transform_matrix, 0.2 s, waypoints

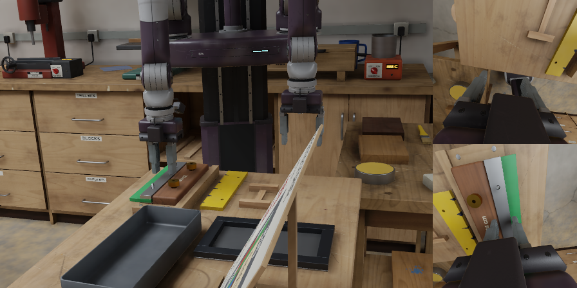R 423 -188 64, 0 0 -100, -27 -96 0, 31. L 366 155 105, 0 0 -100, -27 -96 0, 75. Base. Camera 1640 -25 478, -96 -3 -28, -1 100 -5
right matrix: 0.964 -0.265 -0.004 0.423 -0.265 -0.964 -0.002 -0.188 -0.004 0.003 -1.000 0.064; gripper: 0.031
left matrix: 0.962 -0.274 -0.002 0.366 -0.274 -0.962 -0.003 0.155 -0.001 0.004 -1.000 0.105; gripper: 0.075
base: 0.000 0.000 0.000

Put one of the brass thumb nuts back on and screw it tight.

right matrix: 0.995 -0.104 -0.005 0.427 -0.104 -0.995 -0.002 -0.183 -0.005 0.003 -1.000 0.079
left matrix: 0.962 -0.274 -0.001 0.365 -0.274 -0.962 -0.004 0.155 0.000 0.004 -1.000 0.106
base: 0.000 -0.001 0.001
